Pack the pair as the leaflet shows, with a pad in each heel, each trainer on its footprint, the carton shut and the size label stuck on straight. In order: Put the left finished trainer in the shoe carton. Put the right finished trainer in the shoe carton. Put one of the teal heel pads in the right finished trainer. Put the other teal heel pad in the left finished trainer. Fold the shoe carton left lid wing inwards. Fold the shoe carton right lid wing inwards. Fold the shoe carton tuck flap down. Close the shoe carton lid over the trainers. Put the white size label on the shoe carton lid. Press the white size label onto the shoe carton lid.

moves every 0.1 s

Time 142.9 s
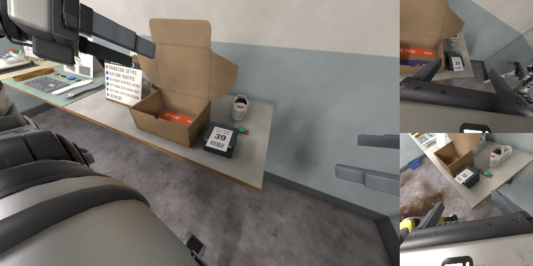C544 R564549286449555566581504559110e606576209 L472519318573548548566469431110e395554301 E537543

hold
R500498500 L500498500
R500492500e500492500 L500492500e500492500
R500485500e500484499 L500485500e500485499
R500479500e500479500 L500478500e500479500
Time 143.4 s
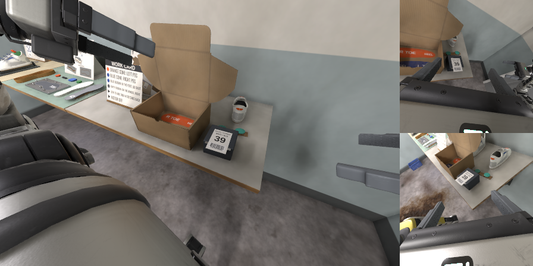C544 R564548286449555567581504559110e606577210 L472519318573548548566469431110e395555301 E537543

R500475500e501476503 L500474500e500474502
R500475500e501476503 L500475500e500474502
R500477500e501478501 L500478500e500477501
R500479500e500479500 L500480500e500480500
R500480500e500480499 L500480500e500480500
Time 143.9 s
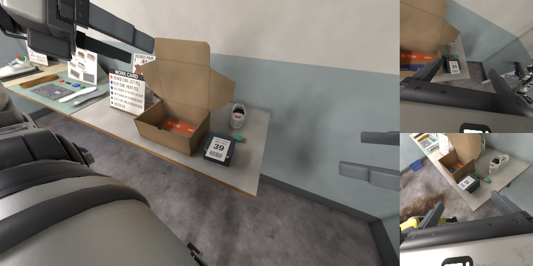C544 R564547286449555566581504559110e606576211 L472518318573548548566469431110e395554302 E537543

R500481500e500480499 L500480500e500481500
R500480500e500480500 L500480500e500480500
R500481500e499481500 L500481500e500481499
R500485500e498484497 L500485500e500486497
R500492500e498490496 L500493500e500493497
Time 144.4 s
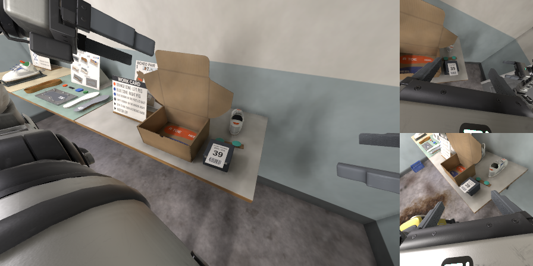C544 R564548286449555566581504559110e606576210 L472519318573548548566469431110e395553301 E537543

R500498500
hold
hold
hold
L500499500
R499499500
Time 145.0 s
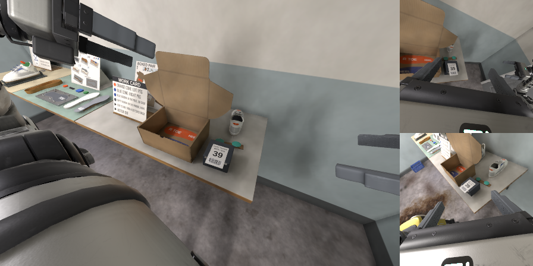C544 R564548286449555566581504559110e606576209 L472519318573548548566469431110e395554301 E537543

R497498500500499502500
R493496500500498504500e501498500
R489494500499498507500e502496499
R484491499499497510500e502496500
R480488498498496513500e503496501
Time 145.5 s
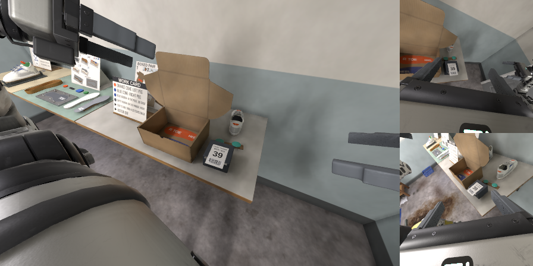C544 R559546286442550564578512561110e606576210 L472520318573548548566469431110e395555301 E537543

R477485498497496515500e504494502
R475482497495495518500e504493502
R473479495493494521500e505493501
R473476494491494524500e505492501
R474472493489494527500e505492501
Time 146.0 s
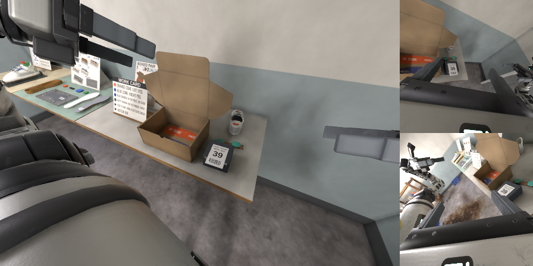C544 R544534284419529551558550564110e609571211 L472520318573548548566469431110e395554301 E537543

R476469493486494529500e505491501
R479466494482494531500e506490501
R483463496479494534500e506489500
R489462500475495536500e506489500
R496462505471495537500e506488500
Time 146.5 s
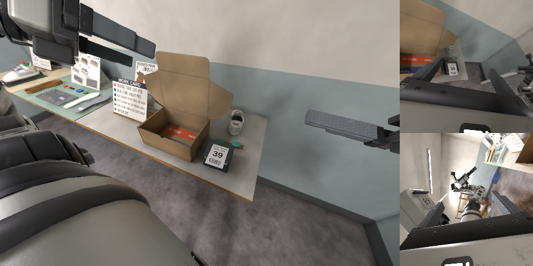C544 R534514282408491538505593536110e612565211 L472519318573548548566469431110e395554301 E537543

R502464511468495538500e506487500
R508468517464496539500e505487500
R513473522460495540500e505487499
R516480526457494541500e505486499
R517488529454493541500
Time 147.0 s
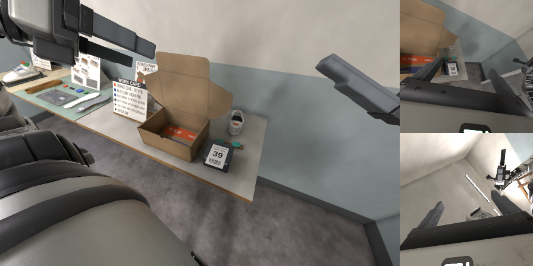C544 R540500293425459551438570465110e615558211 L472520318573548548566469431110e395554301 E537543

R515496528452491542500
R510504524451489543500
R505511520451487542500
R500516516453487541500
R498521513453489541500e502489502
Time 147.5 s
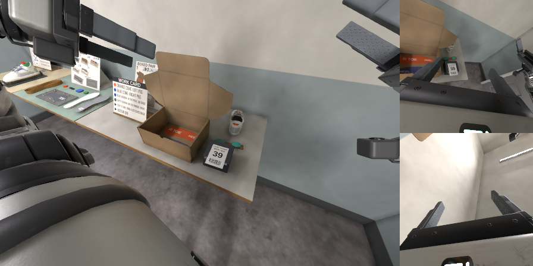C544 R544504304442464573434470432110e617551212 L472520318573548548566469431110e395555301 E537543

R498528512452491541500e503487500
R506538515451496540500e503486498
R523550521450506536500e504485494
R555566528451519526500
R595578528456531510500
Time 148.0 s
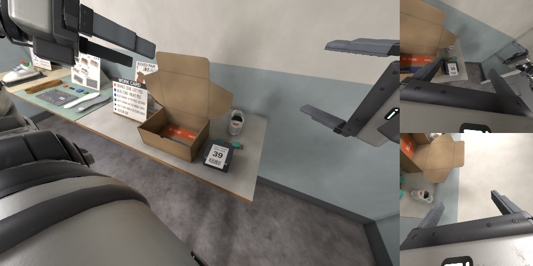C544 R561533317466514593485402510110e619543210 L472520318573548548566469431110e395554301 E537543

R624580516462535495500
R631573495467531486500
R625563475468525484500
R613555459469520486500
R600548446470516490500
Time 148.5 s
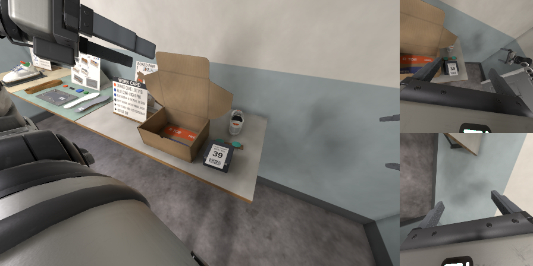C544 R626569307520569570487431572110e620538198 L472520318573548548566469431110e395555301 E537543

R587543436470513494500
R573536431472510497500
R559530430475508500500e499495484
R548525431477507503500e499494487
R537519434480505505500e499496489
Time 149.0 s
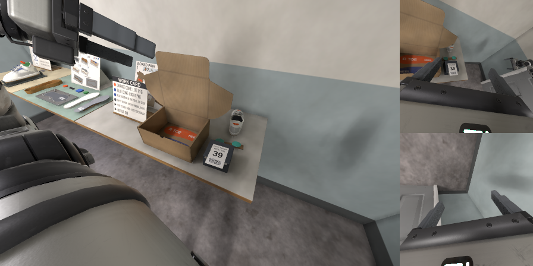C544 R661586270528593526501473596110e620536189 L472519318573548548566469431110e395554301 E537543

R527516439483504506500e498497487
R521513445486504507500
R515509453489503507500
R510506461491502506500
R507504468493502505500
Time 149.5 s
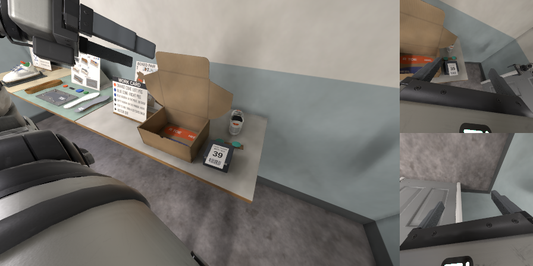C544 R670592243517599503508495600110e619536183 L472520318573548548566469431110e395554301 E537543

R504503475495502505500
R502502483497501504500
R501501491498500502500
R500501496
hold
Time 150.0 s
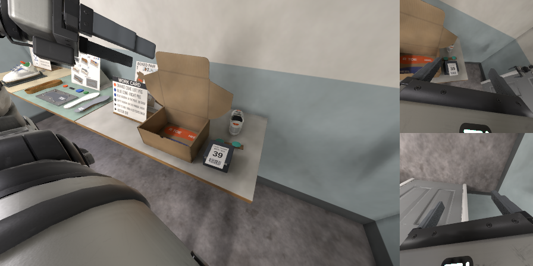C544 R671592236512599499509500600110e618536181 L472520318573548548566469431110e395554301 E537543

hold
hold
B500500502
B502500507
B504500514
B506500521
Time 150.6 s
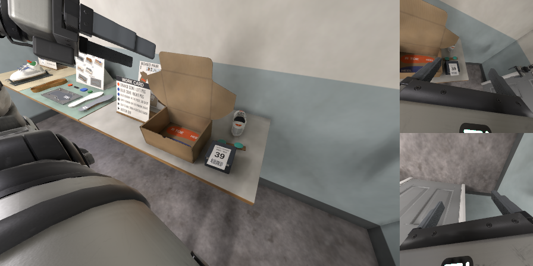C544 R671593237512599499509500600110e618536180 L472520318573548548566469431110e395554302 E537543

R500500502 B507500528
L499500500 B509500535
B511501542
B513501549
R500500501 B514501554
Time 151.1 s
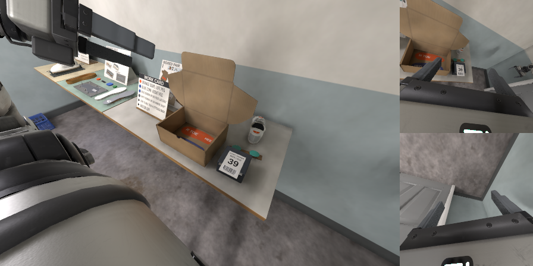C544 R671592237512599499509500600110e617536178 L472520318573548548566469431110e396555302 E537543

R500500501 B516501559
B517501564
R500500501 B518501569
B519501573
L499500500 B520501576
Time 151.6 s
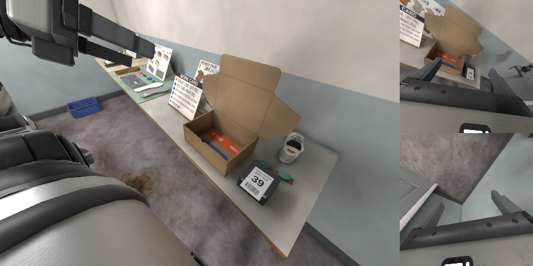C544 R671593237512599499509500600110e617536178 L472520318573548548566469431110e397555303 E537543

R500500501 B520501579
B521502581
B521502582
B522502582
B522501582
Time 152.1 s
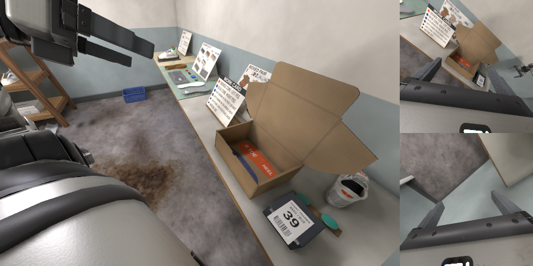C544 R671592237512599499509500600110e617536177 L471519318573548548566469431110e397555303 E537543

B521501582
B521502581
B521502579
B520502577
B519501574
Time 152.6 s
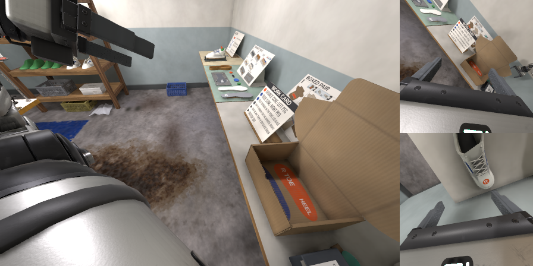C544 R671593237512599499509500600110e617536178 L471520318573548548566469431110e396555303 E537543

L500500499 B518501569
B517501565
R500500499 B516501560
B514501555
B512501549
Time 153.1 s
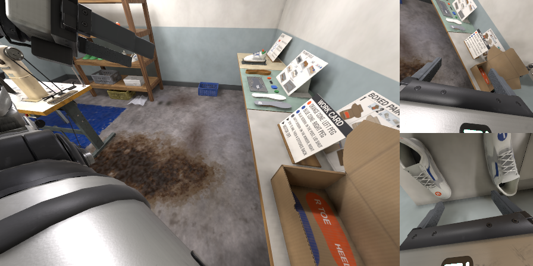C544 R671593237512599499509500600110e617536179 L471520318573548548566469431110e396555302 E537543

B511500543
R500500499 B510500537
L501500500 B508500530
B506500523
B504500515
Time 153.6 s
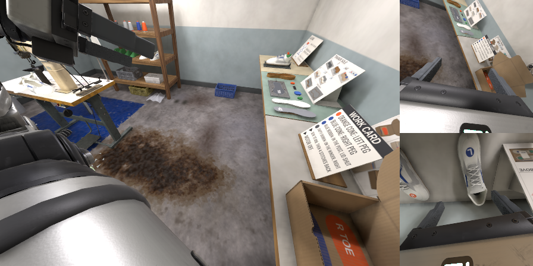C544 R671593237512599499509500600110e619536182 L472520318573548548566469431110e395555301 E537543

R500500498 L501500500 B502500508
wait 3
L500500500
hold
hold
E494500
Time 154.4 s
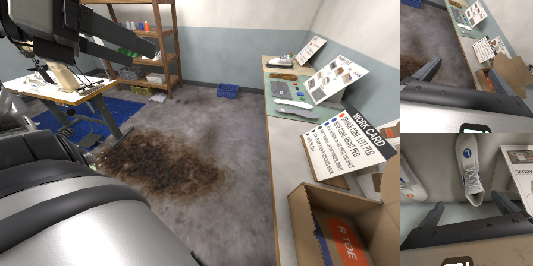C544 R671593237512599499509500600110e618536181 L472520318573548548566469431110e395554301 E537543

E475500
E447500
E416500
E387500
E365500
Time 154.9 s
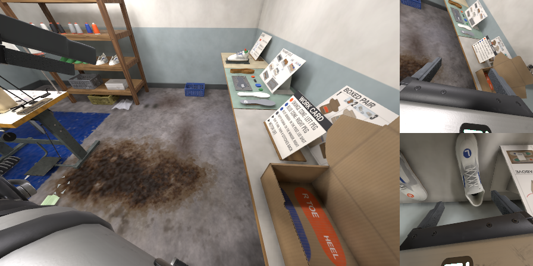C544 R664593278512599502485500599110e627536212 L451520309559548564580469449110e381554273 E522543

E350500
E344500
E346500
E358501
E379501
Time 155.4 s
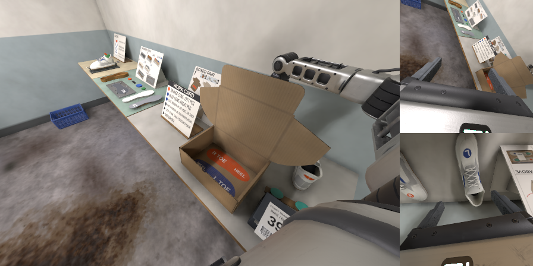C544 R577593382507599510418500557110e599536310 L408520249494548587592469523110e386554173 E476543

E407500
E440500
hold
hold
hold
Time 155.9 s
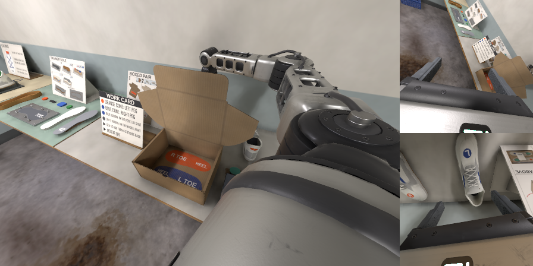C544 R509592400502599512402500519110e558536343 L408520210459548577575469559110e418554132 E452544

hold
hold
hold
R500501500500500500497
R497509500
R494519499500499500495
